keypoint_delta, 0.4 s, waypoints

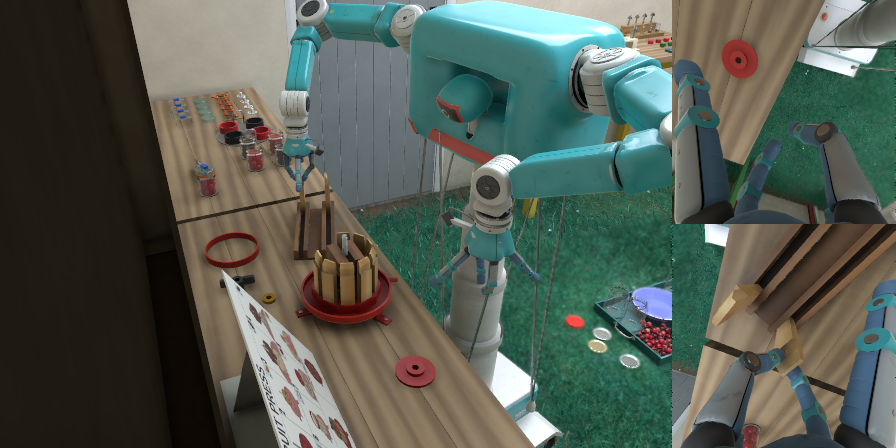R -125 719 1397, 0 100 -1, -100 0 -2, 4, tips 0 -9 124, 97 0 108, 0 9 125, -92 0 112. L 249 645 805, -1 100 -1, -4 1 100, 15, tips 0 14 123, 93 0 111, 0 -14 123, -93 0 111. Base. Camera 1664, -2 53 85, 100 3 0

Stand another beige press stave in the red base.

R499497500496500500505500500t500517488i492500507m500475481r505500503 L500500500500500496500500505i504500497m500500500r496500496 B500500500
